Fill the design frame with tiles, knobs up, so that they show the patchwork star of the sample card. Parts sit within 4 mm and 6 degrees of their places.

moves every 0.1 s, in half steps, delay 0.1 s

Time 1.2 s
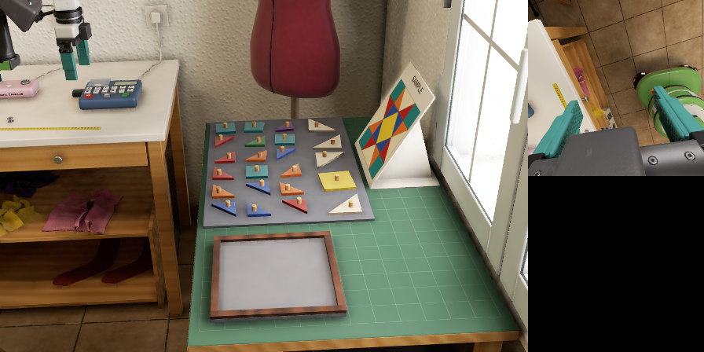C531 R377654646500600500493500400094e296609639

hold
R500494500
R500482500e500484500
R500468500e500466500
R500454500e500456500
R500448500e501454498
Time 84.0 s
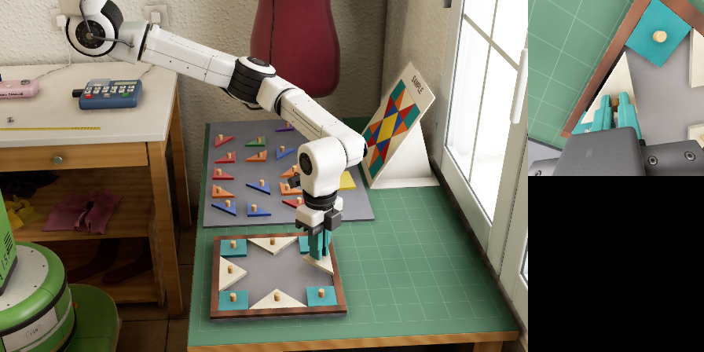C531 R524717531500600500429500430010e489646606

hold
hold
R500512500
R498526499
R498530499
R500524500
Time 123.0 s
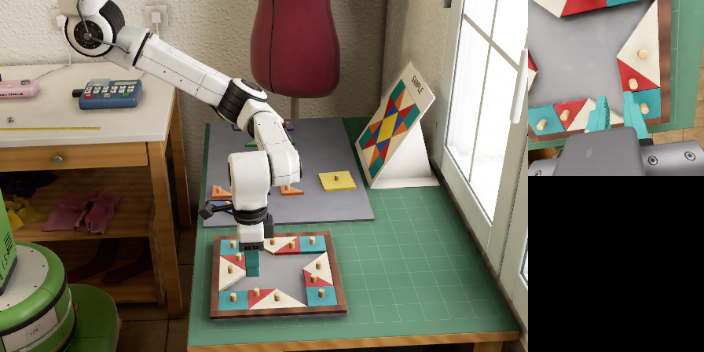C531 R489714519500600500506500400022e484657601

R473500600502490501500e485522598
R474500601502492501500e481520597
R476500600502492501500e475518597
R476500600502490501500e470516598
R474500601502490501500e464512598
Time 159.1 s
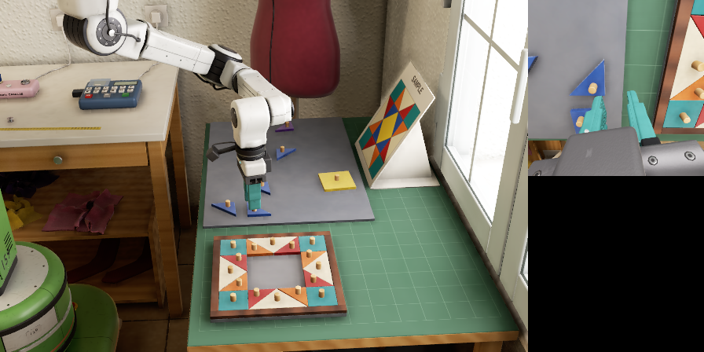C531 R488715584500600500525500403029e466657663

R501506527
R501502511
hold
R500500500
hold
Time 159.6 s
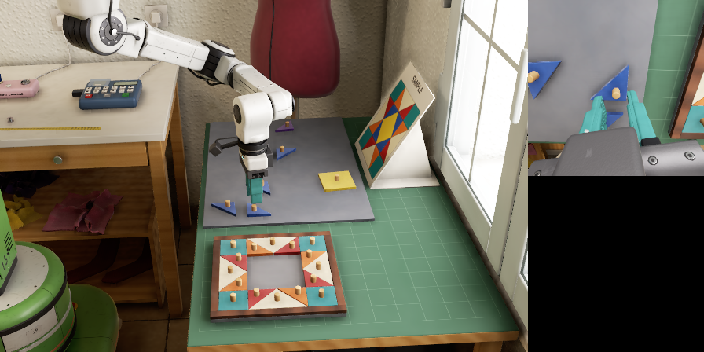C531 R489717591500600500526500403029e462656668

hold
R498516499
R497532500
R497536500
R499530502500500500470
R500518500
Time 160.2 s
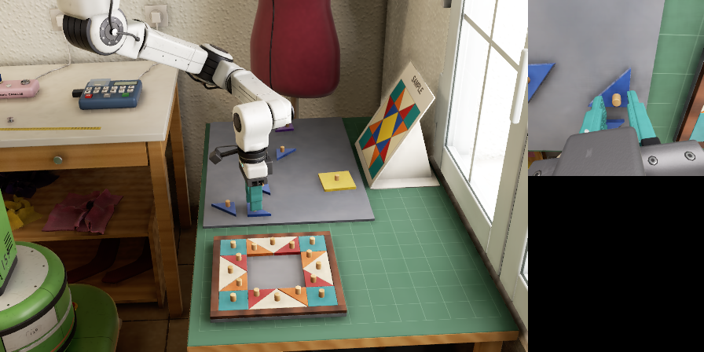C531 R488723591499600500526500403029e460659668

R500508500
hold
hold
hold
hold
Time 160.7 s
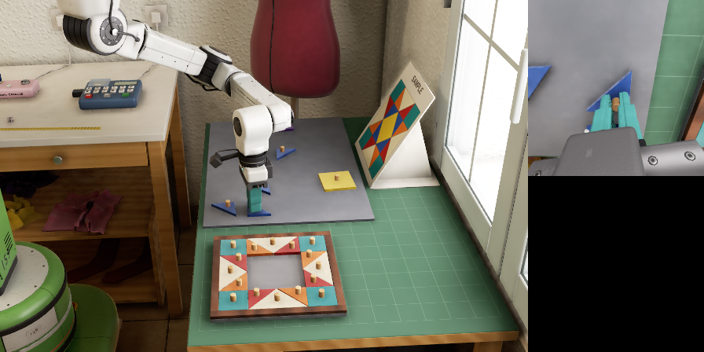C531 R488725591500600500526500403010e460660668

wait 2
R500484500
R500468497
R499458489500500497500e518480497
R501456477
R502464457500500500500
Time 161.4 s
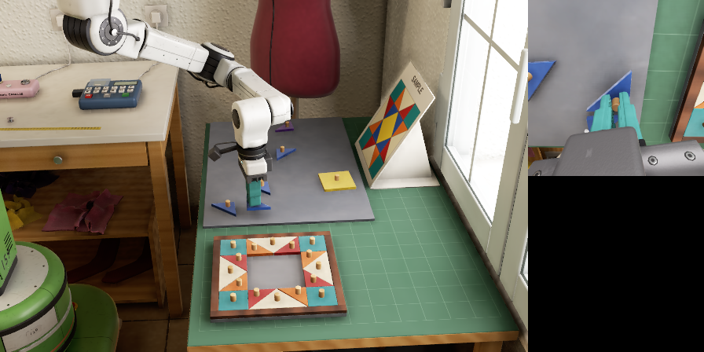C531 R488718589501600500526500403010e461658668

R503476434
R503488416
R502496405e550506416
R503500400e548502410
R505500399e542504407
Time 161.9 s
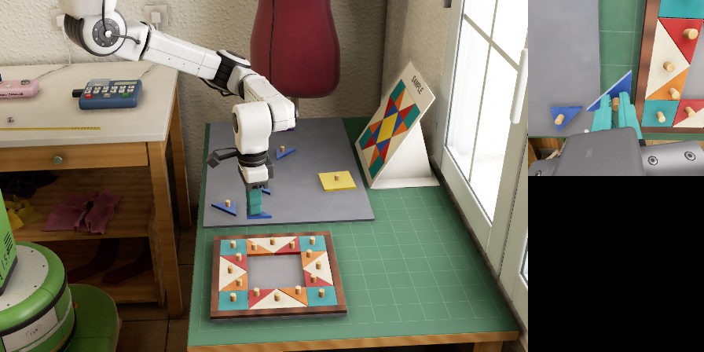C531 R489714569500600500526501403010e473658653

R502500399e535504406
R502500399e531500405
R505500399e526498404
R505502399e521496405
R503504403e515494408
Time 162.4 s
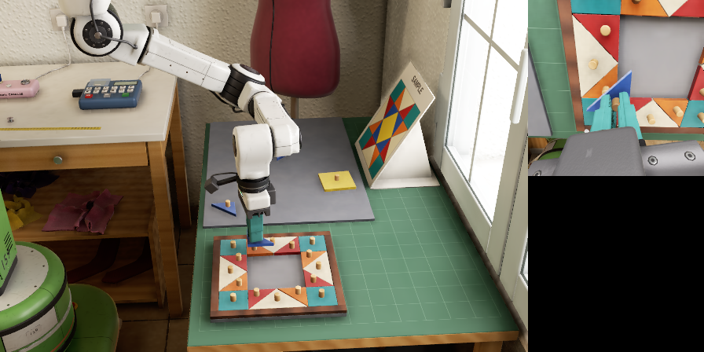C531 R490714543500600501526501403010e482658627

R504506409e508494413
R504508422e504494424
R502508436
R502508454
R502506473
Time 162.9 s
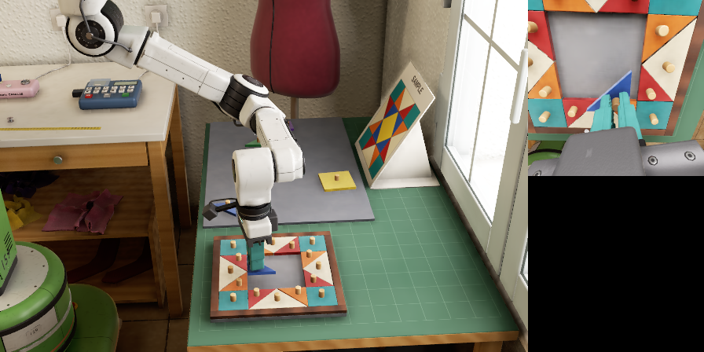C531 R491716522500600500526500403010e484657605

R501504490
R500500497
hold
hold
R500512500500502500500
R500526500
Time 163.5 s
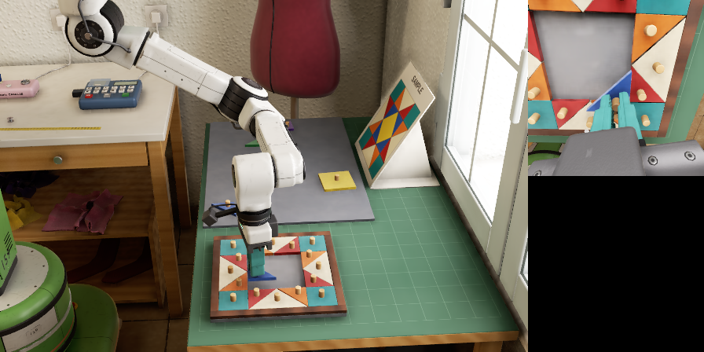C531 R491717519500600500526500403010e484657602

R499530502
R500522500
R498516499
R497510497
R497506497
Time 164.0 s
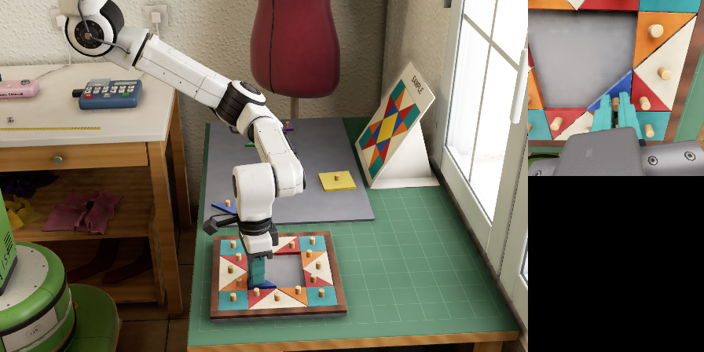C531 R491723519500600500525500403010e482659601

R498502499500500500510
R498502499
hold
hold
hold
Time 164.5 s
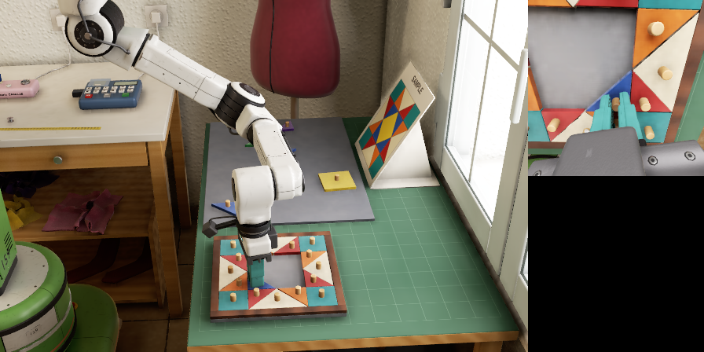C531 R491724519500600500525500403016e482660601

hold
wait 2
R500482500
R499466502
R498456512500498500500e512480513
R494458526500494500509e512484526
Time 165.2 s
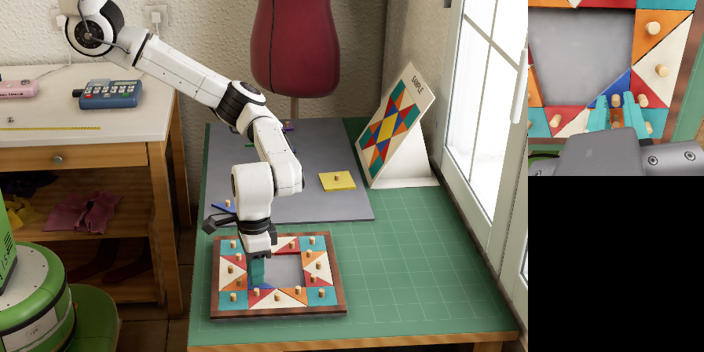C531 R490720519500600500525500403020e483659601

R488470548500490500500e505498549
R483486570502488501500e496512570
R479496590500488500500e489518590
R476498603500486500500e481520602
R473500609502486501500e473520606
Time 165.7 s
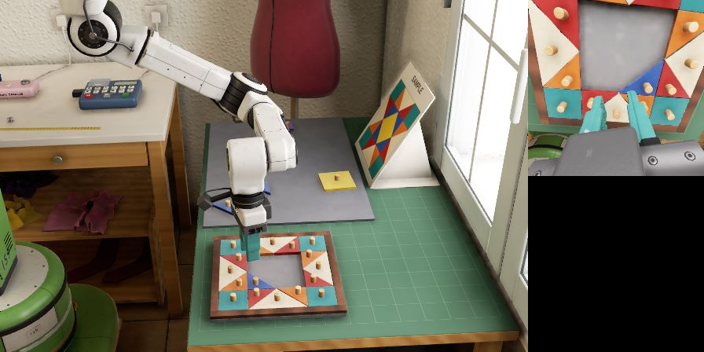C531 R487714533501600500533500406029e483659616

R472500610502486501500e466516605
R472500610502486501500e460514605
R475500610502486501500e453510607
R475502610502488501500e446504607
R475502610502488501500e439500606
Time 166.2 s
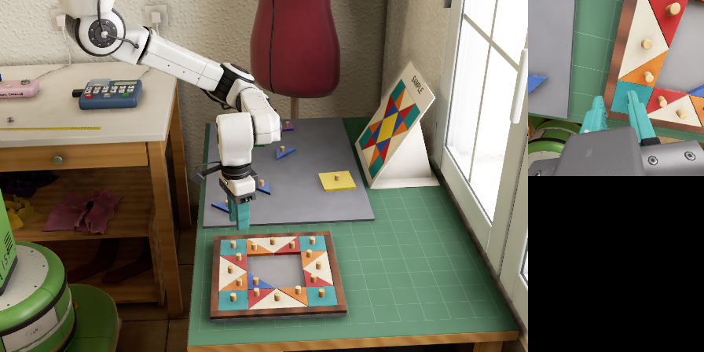C531 R480714562500600500545500411029e474663644

R475504607502486501500e435496602
R476506600502486501500e433492595
R479508587502488501500
R485508571502490501500
R490506549500492500500
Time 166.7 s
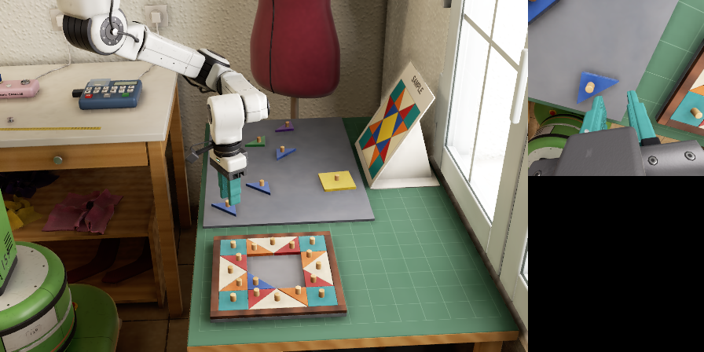C531 R474715589500600500555500416029e456662669

R493506530500494500500
R496504515
R499500504
hold
hold
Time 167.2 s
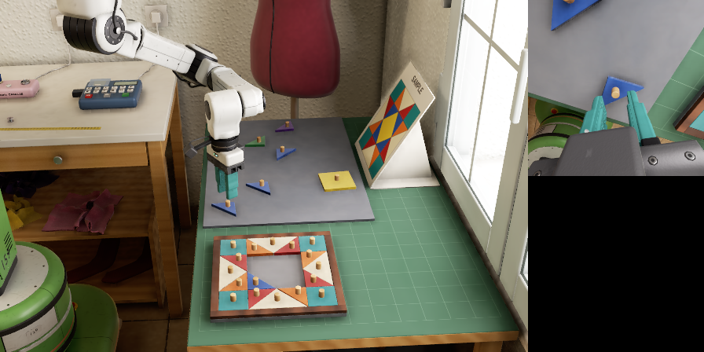C531 R472717596500600500559500419029e449662676

hold
R499518502
R499534502
R499536502
R499530502500500500470
R498518499
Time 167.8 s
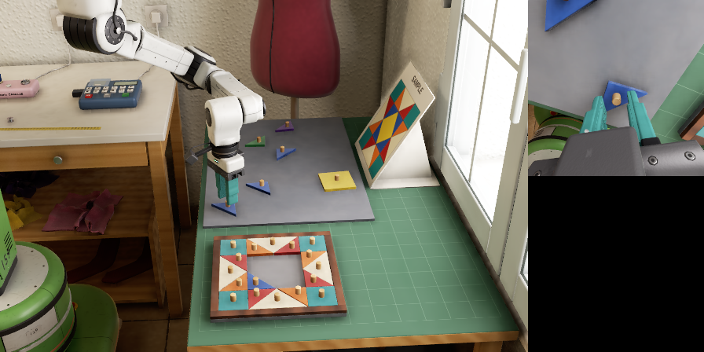C531 R472722596500600500559500419029e448663676

R498508499
R500502500
hold
hold
hold
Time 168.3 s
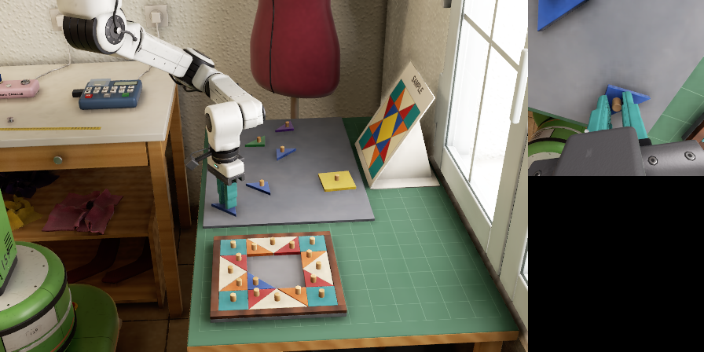C531 R472725596500600500559500419013e447664675

hold
hold
hold
R500484500e510488501
R501468498502502501500
R505458491502510501500
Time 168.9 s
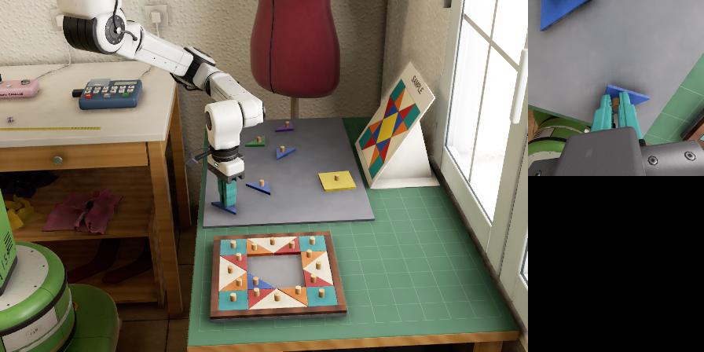C531 R472722596500600500559500419010e447664676

R508456478500520500500
R519464459500534500500
R532476441500546500500
R542488423500552500500
R547496411498552499500e581478420
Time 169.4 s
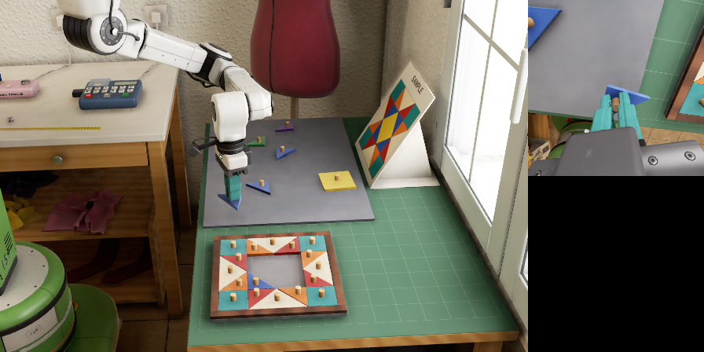C531 R477714586499600501534501406010e460659669

R548500407498552499500
R548500407498552499500
R549500405498554499500
R551498406500554500500e555474408
R549498408500552500500e548472407
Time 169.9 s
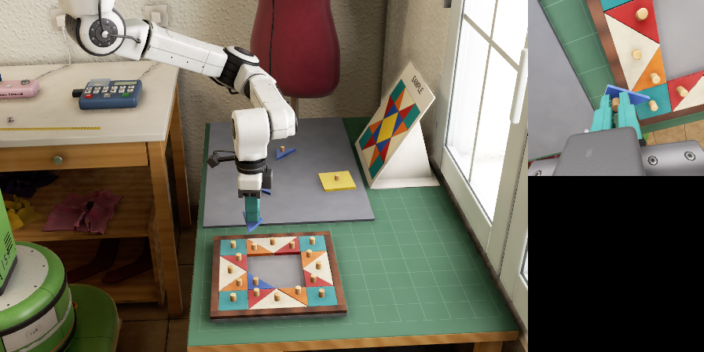C531 R490714562500600501486500401010e479654646

R549500408498552499500e539474407
R548502407498552499500e531478405
R549502408498552499500e523478404
R548504410498552499500
R546506415498552499500
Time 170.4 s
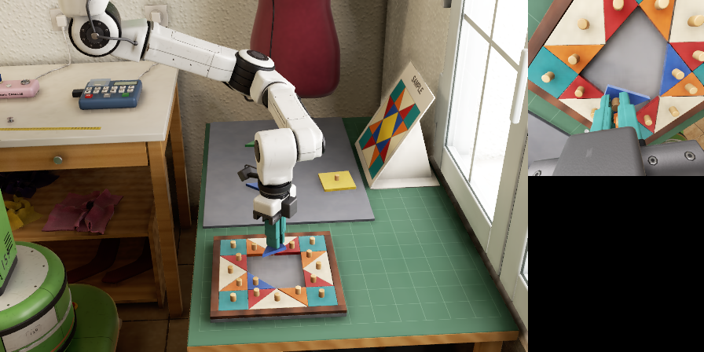C531 R503714537499600501442500419010e489647620

R541508427498548499500
R534510442498542499500
R522510461500532497500
R514508478500520497500
R506504490
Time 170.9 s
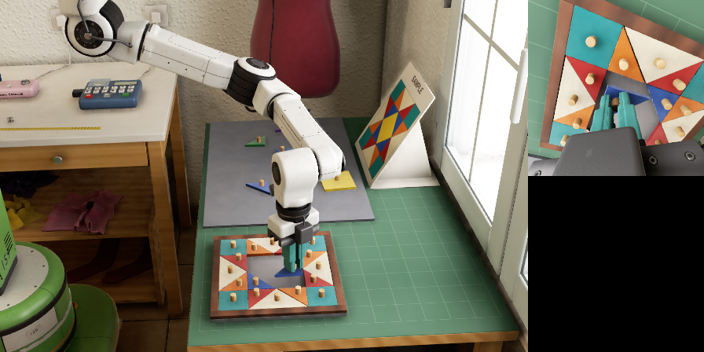C531 R511716521500600500416500446010e489644601

R501502496500502500500
hold
hold
R500512500
R500524500499498502500
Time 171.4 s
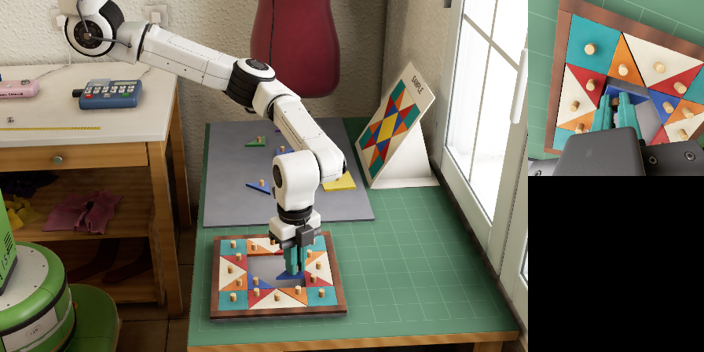C531 R511717520501600500415501448010e489644599

R500528500
R500522500e498504496
R501516498
R503510497
R503506497
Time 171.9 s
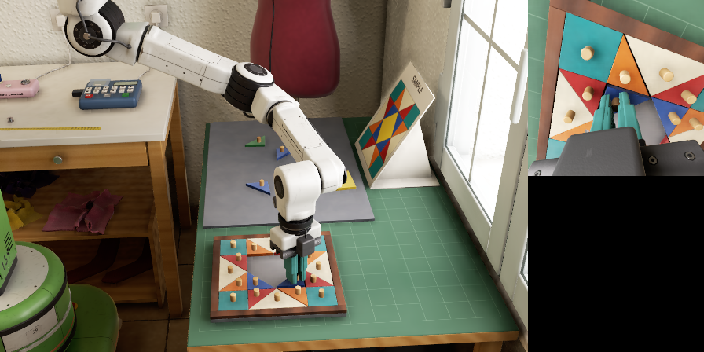C531 R512723520500600500415500447010e488647598

R503504497500500500510
hold
hold
R500500500
hold
